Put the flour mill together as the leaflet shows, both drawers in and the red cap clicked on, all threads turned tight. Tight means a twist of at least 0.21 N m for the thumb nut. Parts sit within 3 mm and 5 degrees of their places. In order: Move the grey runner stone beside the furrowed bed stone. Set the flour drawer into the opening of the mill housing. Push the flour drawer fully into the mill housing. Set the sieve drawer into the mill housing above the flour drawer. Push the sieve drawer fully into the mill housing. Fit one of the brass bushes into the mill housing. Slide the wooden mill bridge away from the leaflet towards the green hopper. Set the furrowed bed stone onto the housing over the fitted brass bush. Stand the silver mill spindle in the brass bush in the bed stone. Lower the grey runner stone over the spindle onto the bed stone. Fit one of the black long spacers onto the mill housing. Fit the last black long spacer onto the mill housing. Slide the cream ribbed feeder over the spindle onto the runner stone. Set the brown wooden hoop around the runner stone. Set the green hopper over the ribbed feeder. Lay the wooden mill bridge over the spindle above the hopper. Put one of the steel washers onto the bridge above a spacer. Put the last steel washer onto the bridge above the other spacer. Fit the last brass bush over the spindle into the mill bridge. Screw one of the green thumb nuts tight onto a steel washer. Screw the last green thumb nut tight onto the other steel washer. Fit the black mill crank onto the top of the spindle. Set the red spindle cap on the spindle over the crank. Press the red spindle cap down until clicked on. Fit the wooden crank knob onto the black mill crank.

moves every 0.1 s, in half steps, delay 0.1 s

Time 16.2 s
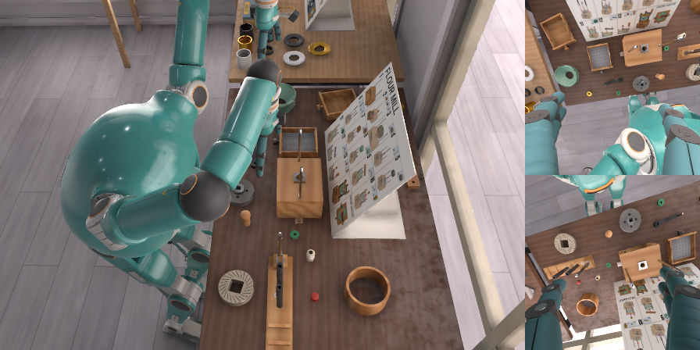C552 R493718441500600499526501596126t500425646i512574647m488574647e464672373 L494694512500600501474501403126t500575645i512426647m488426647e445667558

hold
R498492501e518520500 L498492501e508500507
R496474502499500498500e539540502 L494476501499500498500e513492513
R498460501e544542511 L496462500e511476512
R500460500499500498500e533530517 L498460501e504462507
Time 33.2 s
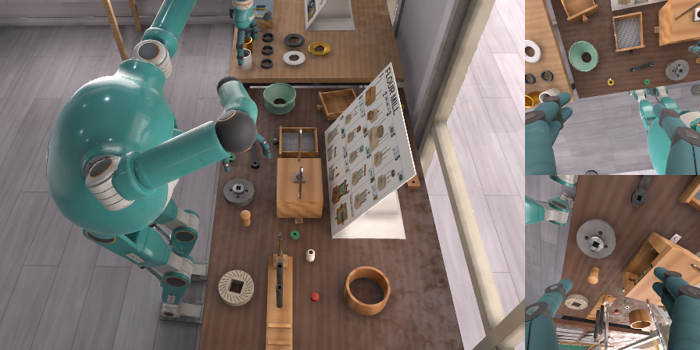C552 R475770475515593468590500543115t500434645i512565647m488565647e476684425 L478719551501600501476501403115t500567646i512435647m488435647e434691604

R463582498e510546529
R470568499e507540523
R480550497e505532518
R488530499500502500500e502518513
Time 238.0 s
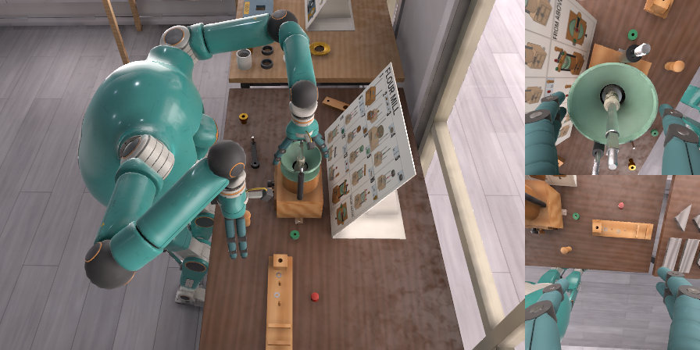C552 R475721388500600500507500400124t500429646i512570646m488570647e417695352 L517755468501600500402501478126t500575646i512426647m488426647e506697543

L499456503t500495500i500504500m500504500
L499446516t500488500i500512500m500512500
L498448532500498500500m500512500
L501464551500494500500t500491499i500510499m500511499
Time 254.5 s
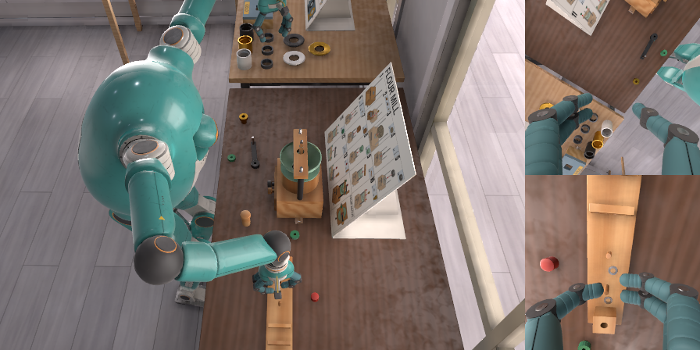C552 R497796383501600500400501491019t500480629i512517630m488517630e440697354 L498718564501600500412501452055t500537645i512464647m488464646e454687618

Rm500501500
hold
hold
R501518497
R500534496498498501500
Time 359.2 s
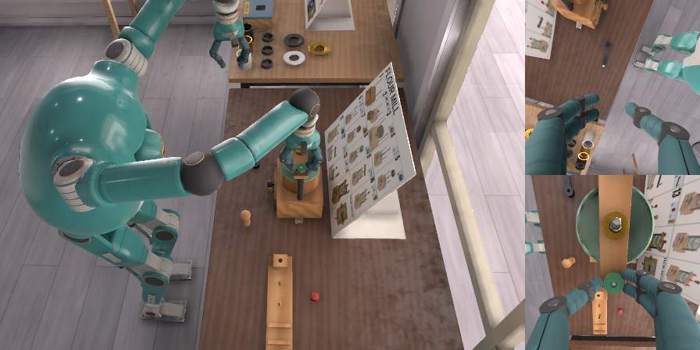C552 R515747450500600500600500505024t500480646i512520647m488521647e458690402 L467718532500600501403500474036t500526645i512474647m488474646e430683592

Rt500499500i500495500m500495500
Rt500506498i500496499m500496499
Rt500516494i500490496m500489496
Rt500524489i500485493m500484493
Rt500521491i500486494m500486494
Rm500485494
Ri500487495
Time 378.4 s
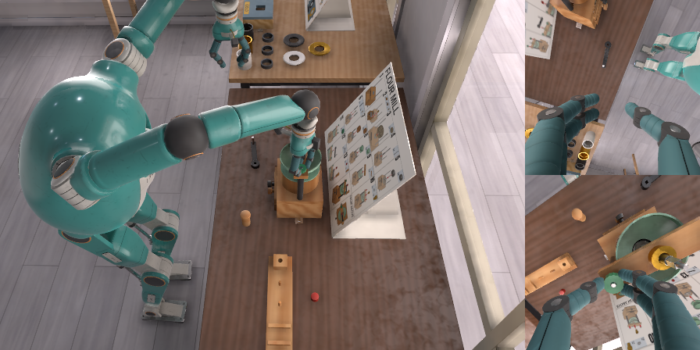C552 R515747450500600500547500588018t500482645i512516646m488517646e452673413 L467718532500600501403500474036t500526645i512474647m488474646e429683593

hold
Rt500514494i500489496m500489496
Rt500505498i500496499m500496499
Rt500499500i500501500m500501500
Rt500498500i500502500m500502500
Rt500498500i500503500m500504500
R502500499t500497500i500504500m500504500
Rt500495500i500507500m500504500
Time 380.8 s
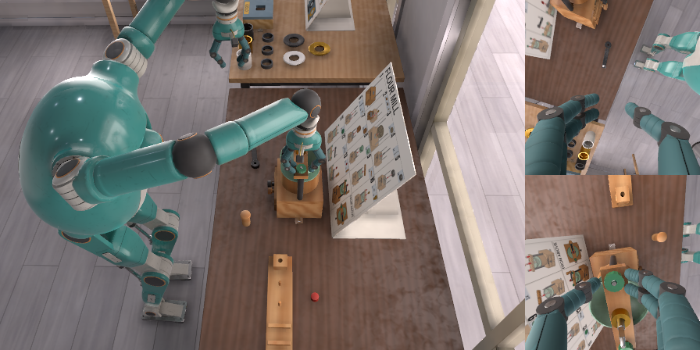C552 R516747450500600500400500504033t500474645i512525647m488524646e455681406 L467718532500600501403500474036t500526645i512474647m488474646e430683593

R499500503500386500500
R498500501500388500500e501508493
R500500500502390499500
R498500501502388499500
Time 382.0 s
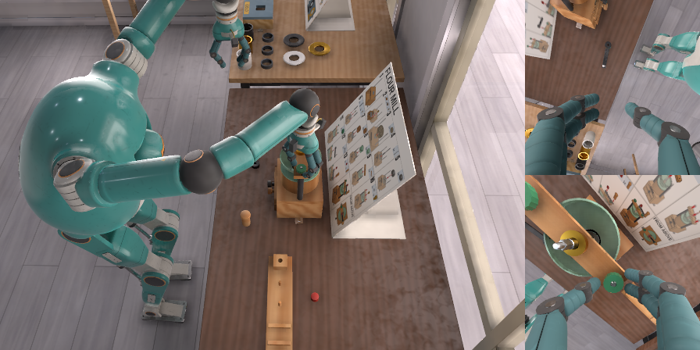C552 R516747450500600500580500440033t500474645i512525647m488524646e458690402 L467718532500600501403500474036t500526645i512474647m488474646e430683592

R499500498500388500500
R501502497500396500500t500504500i500495500m500496500
R502500499500434500500t500510500i500494500m500490500
R500500500500476500500t500505500m500494500
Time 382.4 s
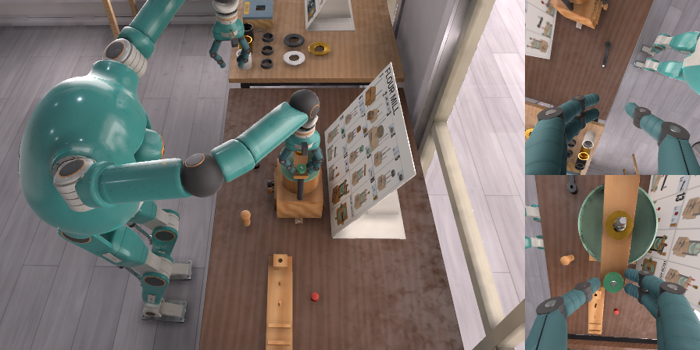C552 R516747450500600500598500518032t500475645i512524647m488524646e458691401 L467718532500600501403500474036t500526645i512474647m488474646e430683592

Rt500505500i500494500m500495500
Rt500504499i500496499m500497499
Rt500513495i500491497m500490497
Rt500520491i500486494m500485494
Rt500515494i500490496m500489496
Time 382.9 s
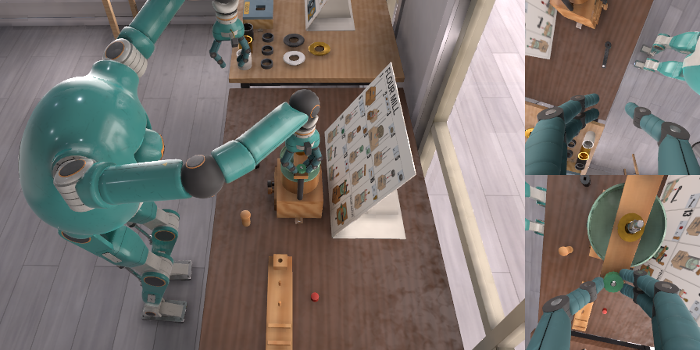C552 R515747450500600500596500529018t500481645i512517646m488517646e458692401 L467718532500600501403500474036t500526645i512474647m488474646e430683592

Rt500515494
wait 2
R501498502500546500500
R501498502500594500500
R501498502500612500500
R501498502500612500500t500517493i500489496m500488495e496484506
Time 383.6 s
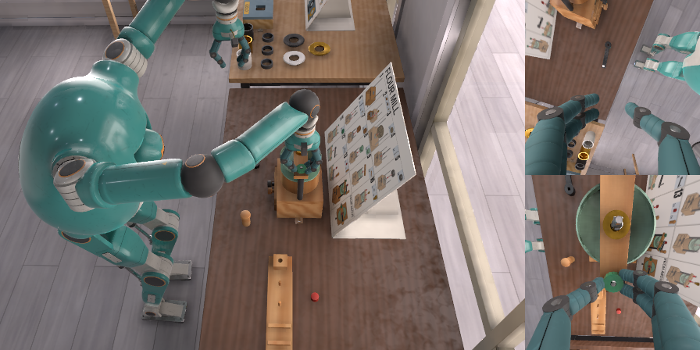C552 R515747450500600500600500495018t500481645i512517646m488517646e458691401 L467718532500600501403500474036t500526645i512474647m488474646e430683592

R502500504500614500500t500519492i500487495m500486495
R501498502500612500500t500521491i500486495m500485494
R503498501500612500500
R503498501500614500500t500520491
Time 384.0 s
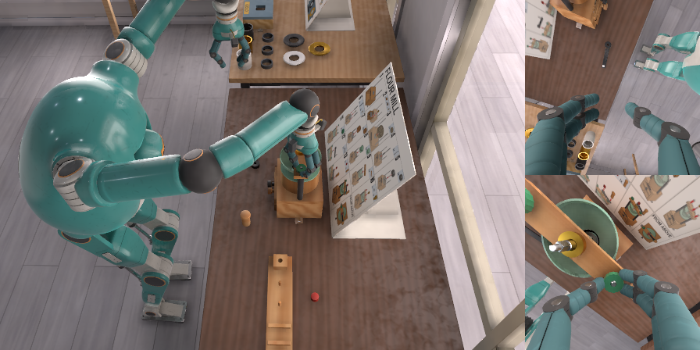C552 R515747450500600500563500422018t500482645i512517646m488517646e457689402 L467718532500600501403500474036t500526645i512474647m488474646e430683592

R503498501500614500500e495484507
R503498501500612500500
R504498500500612500500
R504498500500614500500
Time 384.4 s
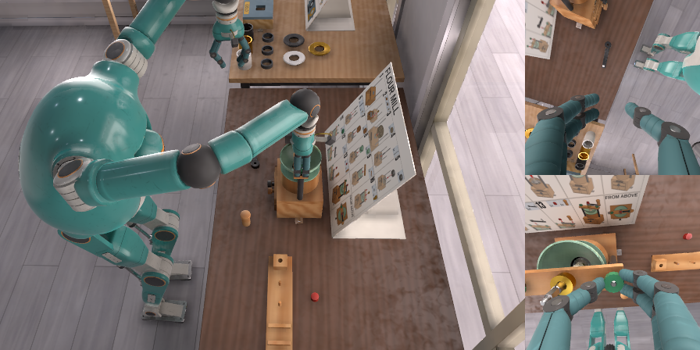C552 R516747450500600500483500401018t500482645i512517646m488517646e457686404 L467718532500600501403500474036t500526645i512474647m488474646e430683592

R502498499500614500500
R502498499500614500500
R502498499500612500500e494480510
R501498497500614500500
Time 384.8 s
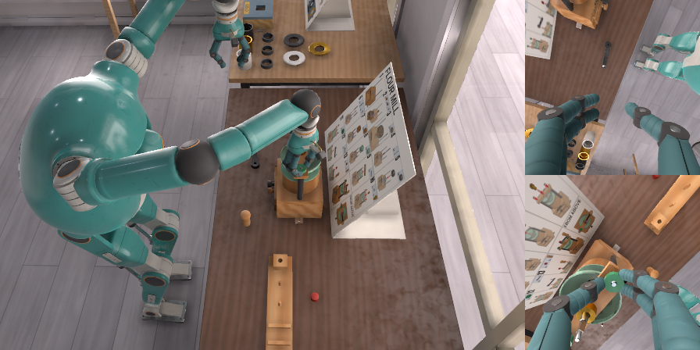C552 R516747450500600500415500448018t500482645i512517646m488517646e456684405 L467718532500600501403500474036t500526645i512474647m488474646e430683592

R501498497500612500500
R501498497500612500500t500519492
R499498498500614500500t500513495i500490497m500489496
R499498498500614500500t500514495m500488496
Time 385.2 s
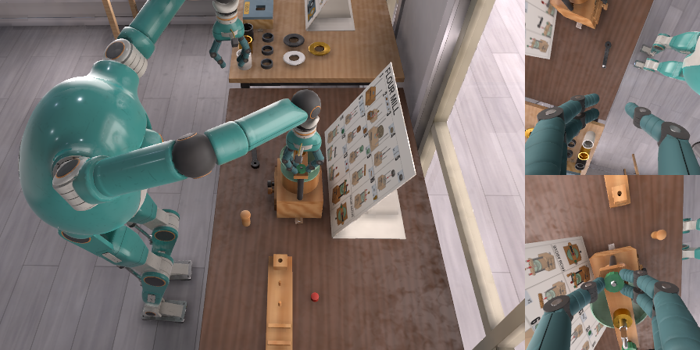C552 R516747450500600500404500529018t500483645i512517646m488517646e455680407 L467718532500600501403500474036t500526645i512474647m488474646e430683592

R499498498501612502500t500513495m500489496
R499498498501612502500
R498498501498612501500m500488496e490482516
R498498501498614501500t500515494i500488496m500487495
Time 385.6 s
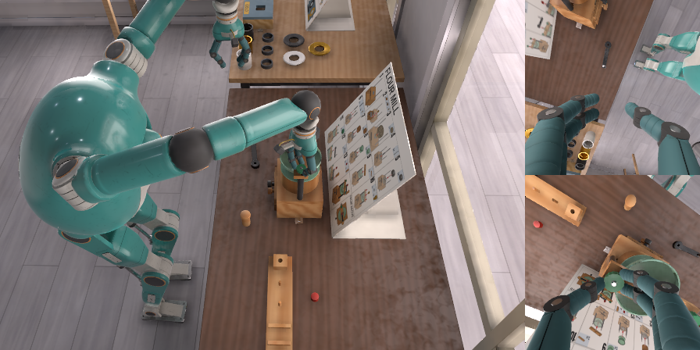C552 R516747449500600501459499591018t500482645i512518647m488518646e454678408 L467718532500600501403500474036t500526645i512474647m488474646e430683592

R498498501500614500500t500517493i500487495m500486495
R503498501500606500500t500518492m500485494
R503500501500566500500t500518493i500490496m500484494
Ri500492497
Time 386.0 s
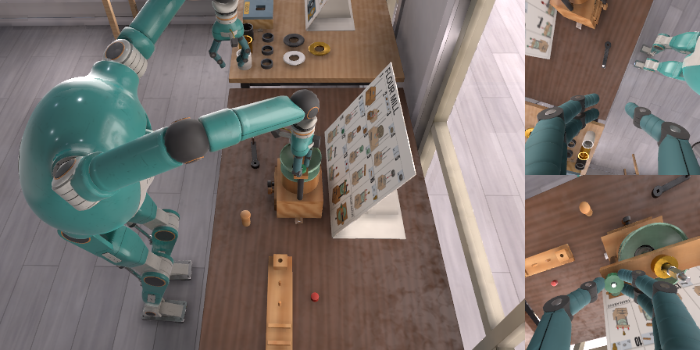C552 R515747450500600500539500592018t500482645i512514646m488519647e452674412 L466718532500600501403500474036t500526645i512474647m488474646e430683592

R505500497500506500500t500517493i500495498m500483494
hold
hold
Rt500513495i500497499m500487496
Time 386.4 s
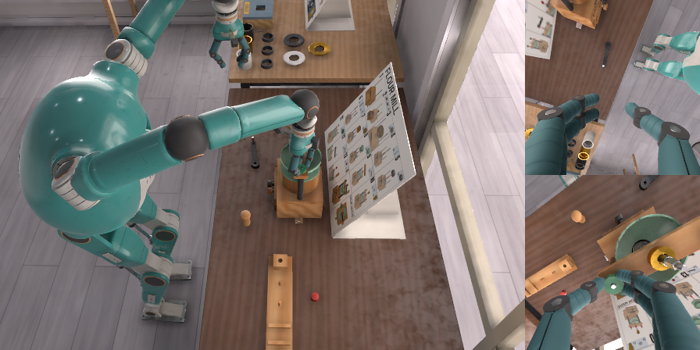C552 R515747450500600500549500587017t500482645i512513645m488519647e452674412 L466718532500600501403500474036t500526645i512474647m488474646e430683592

Rt500504499i500499500m500496499
Rt500499500i500501500m500501500
R505500497t500498500i500502500m500502500
Rt500497500i500503500m500503500
Rt500497500i500504500m500504500
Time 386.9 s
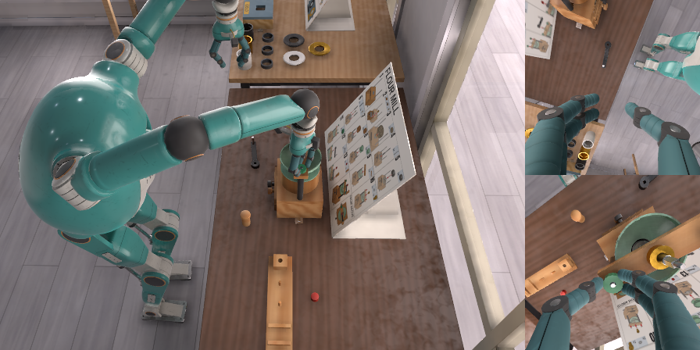C552 R515747450500600500549500587022t500479646i512516646m488520647e452674412 L467718532500600501403500474036t500526645i512474647m488474646e430683592

Rt500495500i500508500m500504500
Rt500497500i500509500
Ri500506500
hold
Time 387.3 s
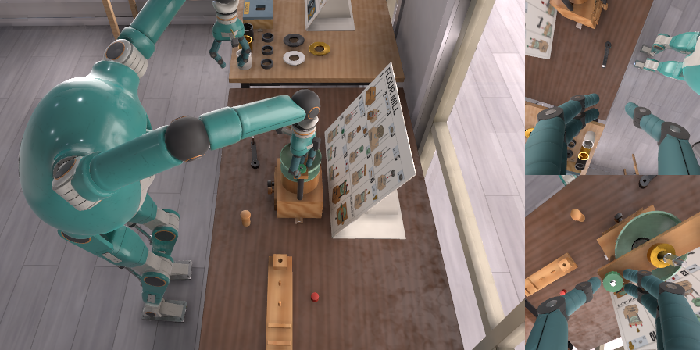C552 R516747450500600500549500587033t500475646i512524646m488524647e452674412 L467718532500600501403500474036t500526645i512474647m488474646e430683592

R500500500500492500500i500500501
R500500500502458499500
R502500499502422499500i500499500e503504492
R502500499499404498500
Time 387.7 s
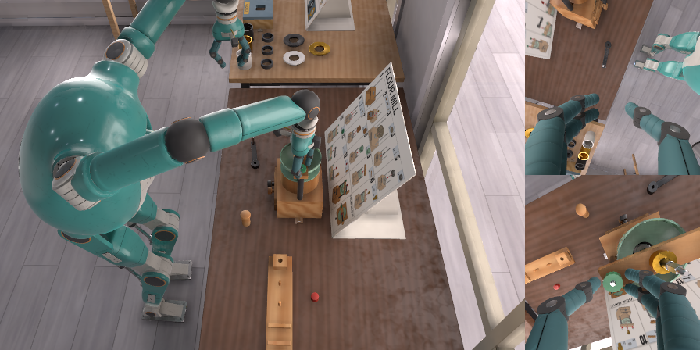C552 R516747450500600501529499596033t500475646i512525647m488525647e452674411 L467718532500600501403500474036t500526645i512474647m488474646e430683592

R503500501499400498500
R500504500500400500500
R502498499500400500500
R502498499500400500500
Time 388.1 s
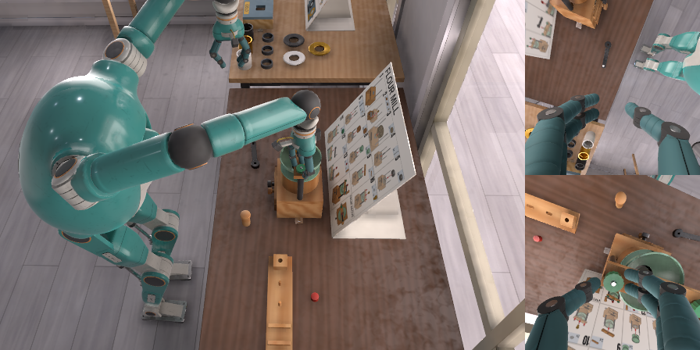C552 R516747450500600500457500590033t500475646i512524646m488525647e453677409 L467718532499600501403500474036t500526645i512474647m488474646e430683593

R501500502500408500500t500505499i500496500m500495499
R501500502500442500500t500506499i500490500m500494499
Rt500506500i500495500m500495500
Rt500505500i500495500m500496500
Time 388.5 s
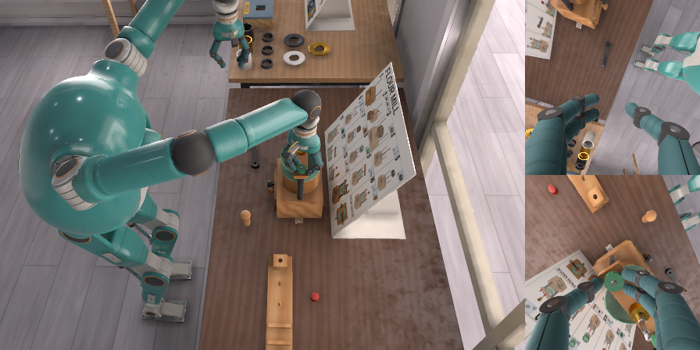C552 R516747450500600500417500555024t500479645i512520647m488521646e455680407 L467718532500600501403500474036t500526645i512474647m488474646e429683593

R500500500t500504500i500500499m500496500
Rt500499500m500495500
Rt500509496i500491497m500493498
Rt500518492i500484495m500487495
Rt500517493i500486496m500489495
hold
Rt500515494i500488496
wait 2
R500500500500548500500
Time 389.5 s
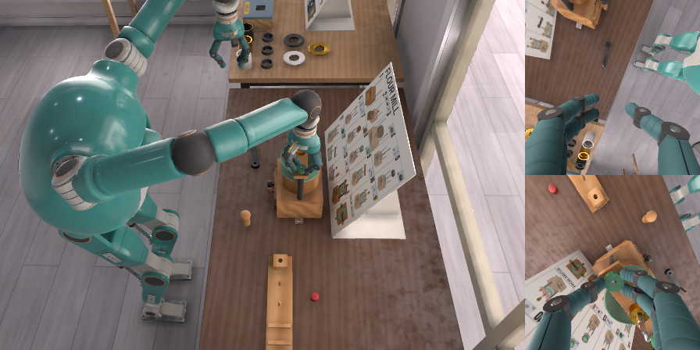C552 R516747450500600500417500555018t500482645i512518646m488517646e455680407 L467718532500600501403500474036t500526645i512474647m488474646e429683593

R499500498500596500500
R498500501500612500500t500515494m500488496e491480513
R498500501500614500500t500518492i500486495m500486495
R504498503500616500500t500520491m500482493
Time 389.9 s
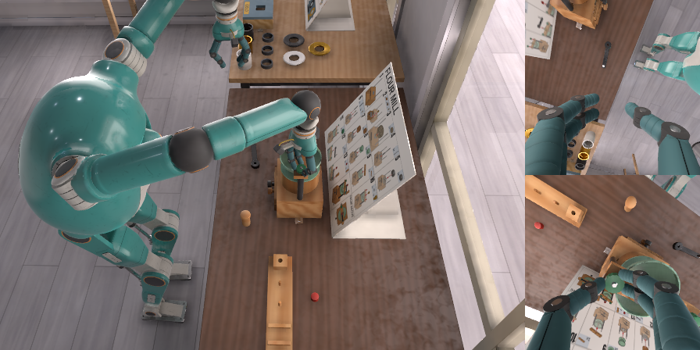C552 R516747449500600500459500591017t500483645i512515646m488519646e453677409 L466718532500600501403500474036t500526645i512474647m488474646e430683592

R506498504500608500500t500521491m500480493
R510498502499570498500t500520491i500494497m500480492
Rt500519491i500495498
R511498499501506497500i500497499
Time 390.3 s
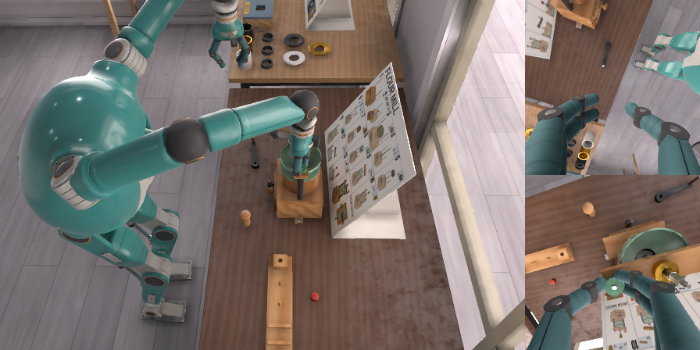C552 R514747450499600500528500596015t500483645i512510644m488520646e452674411 L466718532500600501403500474036t500526645i512474647m488474646e430683593

hold
Rt500518492i500499500m500480493
Rt500514495m500485495
Rt500505499m500495499
Rt500499500i500501500m500501500
Rt500498500i500502500m500502500
Rt500498499i500504500m500503500
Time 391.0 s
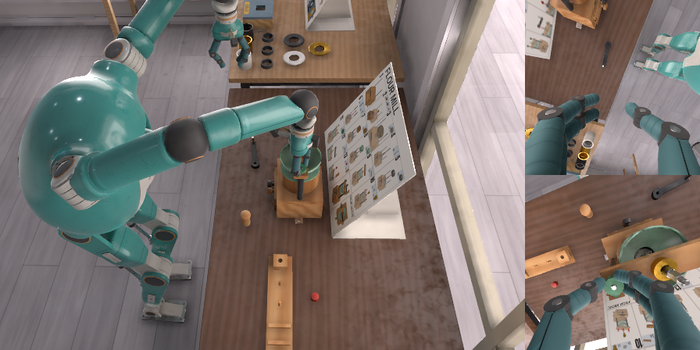C552 R514747450499600500531500595017t500482645i512510645m488521647e452674411 L466718532500600501403500474036t500526645i512474647m488474646e430683593

Rt500497499i500505500m500504500
Rt500495500i500512501m500503500
Rt500495500i500513501m500501500
Ri500512501
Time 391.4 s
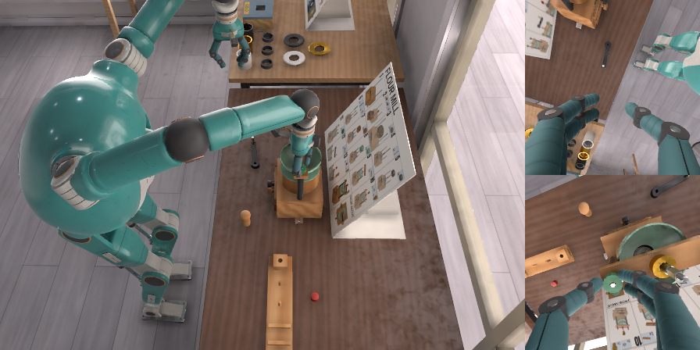C552 R516747450500600500531500595027t500477645i512517645m488524647e452674411 L467718532500600501403500474036t500526645i512474647m488474646e430683593

Rt500499500i500505501
R500500500500492500500i500500501
R500500500500450500500
R502500499500408500500i500498500
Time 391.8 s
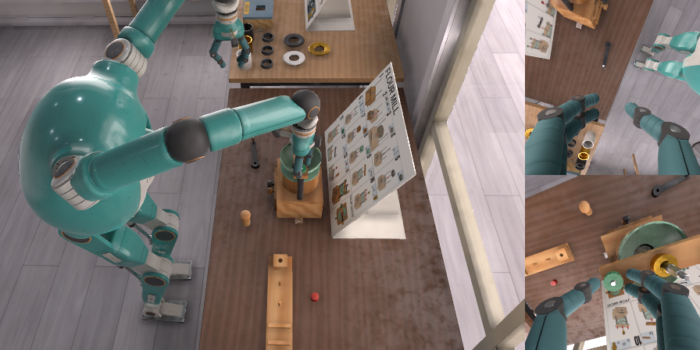C552 R516747450500600500529500596034t500474645i512527646m488525647e452674411 L467718532500600501403500474036t500526645i512474647m488474646e430683592

R502500499500388500500
R502500499500382500500
R501500502502382499500e505510493
R501500502502392499500t500503500i500496500m500495500
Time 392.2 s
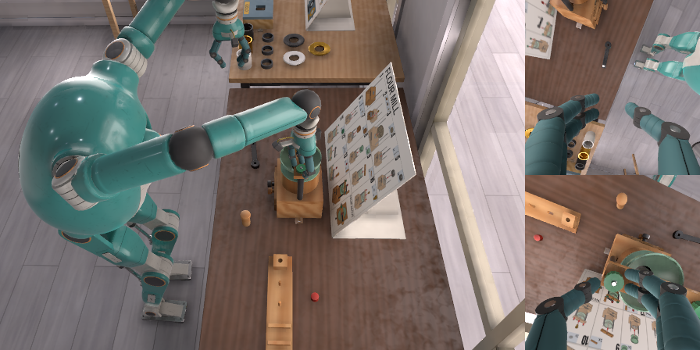C552 R516747449500600500454500589033t500474645i512525647m488525647e454678408 L467718532500600501403500474036t500526645i512474647m488474646e430683593

R501500502499432498500t500510500i500489500
Ri500490500m500494500
R500500500500496500500t500504500i500495500m500494500
R500500500t500499500i500501499m500494500
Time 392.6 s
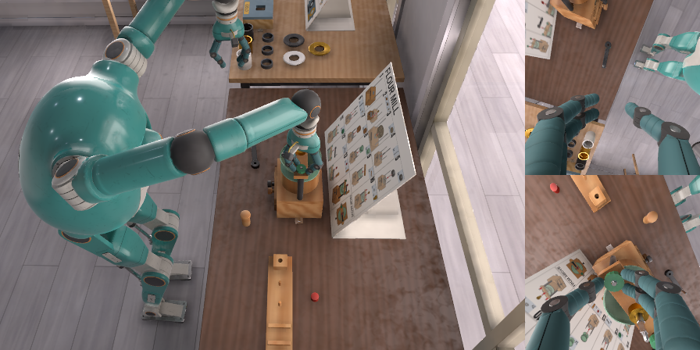C552 R516747450500600500416500554022t500481645i512519647m488520647e454679408 L467718532500600501403500474036t500526645i512474647m488474646e430683593

Rt500509497i500491497m500494498
Rt500518493i500485495m500489495
Rt500517494i500486496
Rt500515494m500490496
hold
Rt500513495i500488496m500491497
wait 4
R501500502
hold
Rt500512495m500492497
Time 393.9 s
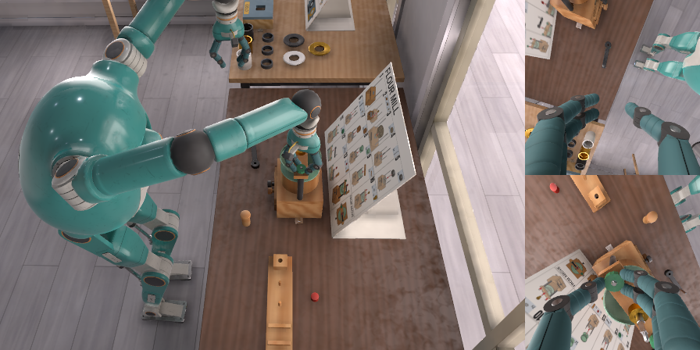C552 R516747450500600500416500554019t500482645i512518647m488517646e454679408 L467718532500600501403500474036t500526645i512474647m488474646e430683592

Ri500489496
hold
R501502502500508500500t500515493i500486495m500490496
R500502500500548500500t500517493i500485495m500488496
R498500501500590500500t500519492i500484494m500487495
R498500501500610500500i500484494m500486495
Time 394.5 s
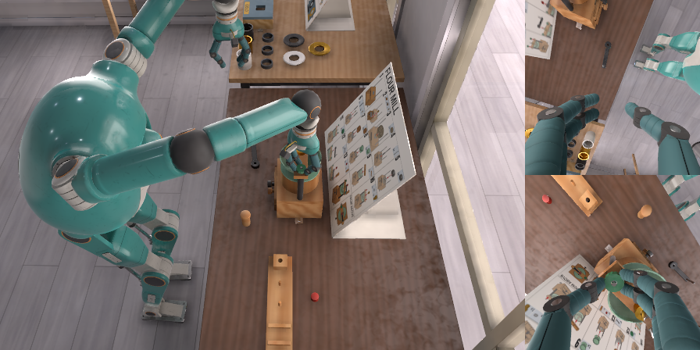C552 R516747449500600500431500573018t500483645i512517646m488518646e454679408 L467718532500600501403500474036t500526645i512474647m488474646e430683592

R499500503500616500500i500486495
R502500504500618500500i500488496
R504500503500610500500i500491497
R510498502499570498500t500518492i500495498m500484494
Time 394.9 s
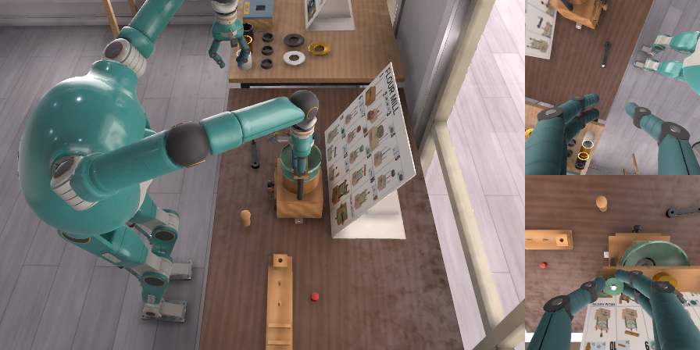C552 R514747450499600500509500600015t500483645i512510645m488519647e453676410 L466718532500600501403500474036t500526645i512474647m488474646e430683592

Rt500517493i500499500
R511498499502506499500t500517493
Rt500516493
R509500500501508497500i500498499m500484494
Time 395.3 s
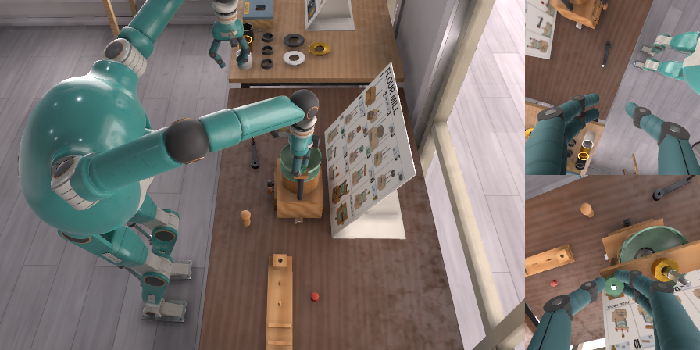C552 R515747450499600500529500596016t500482645i512511645m488520647e452675411 L466718532500600501403500474036t500526645i512474647m488474646e430683593

R509500500499546498500i500498499
R509498500499578498500m500485495
R510498497499560498500i500499500m500484495
Ri500502500m500484494
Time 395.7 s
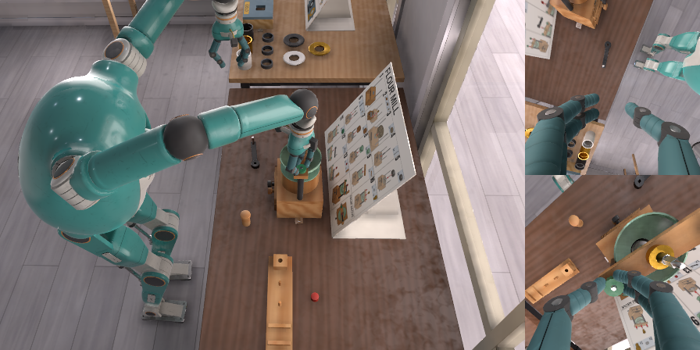C552 R514747451499600500560500580014t500483645i512508644m488520647e452673412 L466718532500600501403500474036t500526645i512474647m488474646e430683593

R511498495501506497500i500504502m500483494
hold
hold
R507500496e497494508
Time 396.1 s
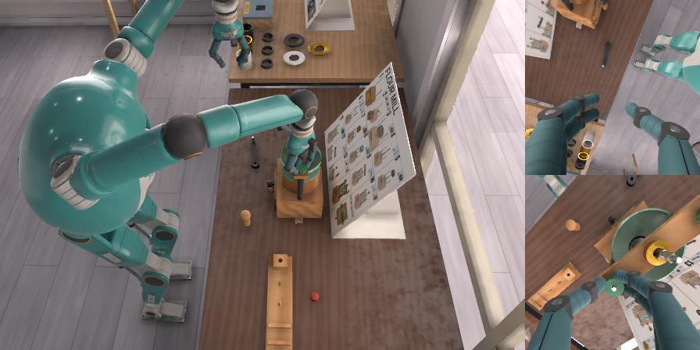C552 R514747451500600501563500577015t500483645i512509645m488520647e451673412 L466718532500600501403500474036t500526645i512474647m488474646e430683593

R502502499t500511496i500503501m500487496e496492506
Rt500504499i500501500m500496499
R504502498500502500500t500499500m500501500
Rt500498500i500502500m500502500
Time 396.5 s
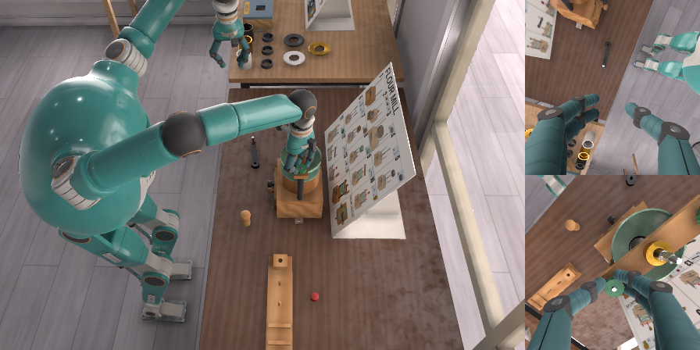C552 R514747451500600501564499577016t500482645i512509645m488521647e451672413 L467718532500600501403500474036t500526645i512474647m488474646e430683592

Rt500497500i500504500m500503500
R504500498t500496500i500506501m500504500
Rt500492500i500516501m500505500
Ri500517501m500502499
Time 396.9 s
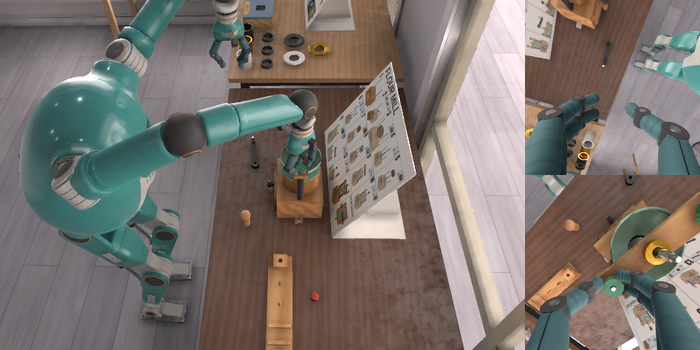C552 R515748451500600501564499576024t500478645i512514645m488525647e451672413 L467718532500600501403500474036t500526645i512474647m488474646e430683592

Rt500496500i500511501
Ri500504500
hold
Ri500499500
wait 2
R498480501 L506510486500502500500t500503500i500498500m500498500
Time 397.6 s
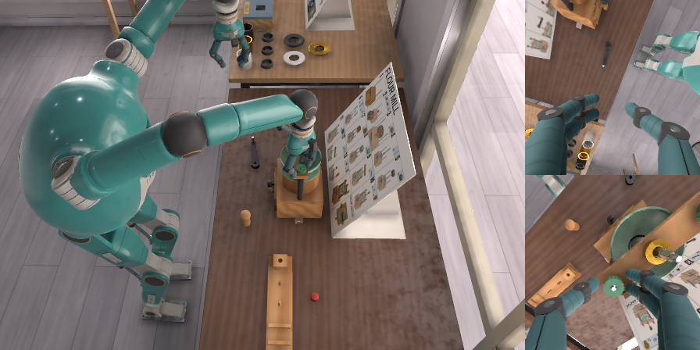C552 R515748451500600500564499577036t500473645i512526646m488526646e451672413 L467718532500600501403500474036t500526645i512474647m488474646e430683592

R494460496500498500500 L512522471500504500500
R477446480500490500500 L516548465500510500500
R457442464500476500500 L515572463500516500500
R440448452500458500500 L515586463500520500500
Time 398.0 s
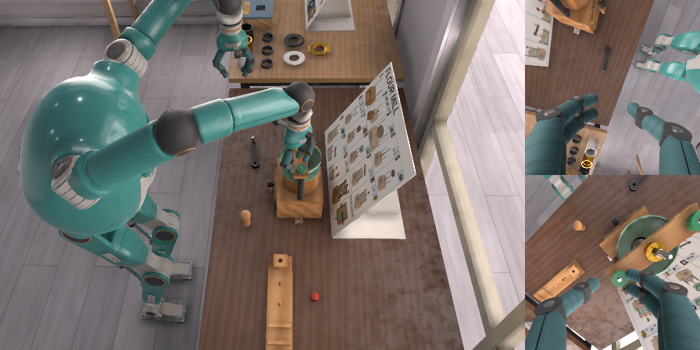C552 R511739448501600500560499580036t500473645i512526646m488526646e448668411 L469726526499600501402500480040t500529645i512472647m488472646e434684590

R429458444500444500500e456470408 L515592463500524500500e533526486
R425466441498434501500e459490397 L516592465497524499500e530528485
R427468440498432501500e457502398 L514592466497524499500e532534484
R428470442500432500500e454504409 L514592466500524500500e535538480
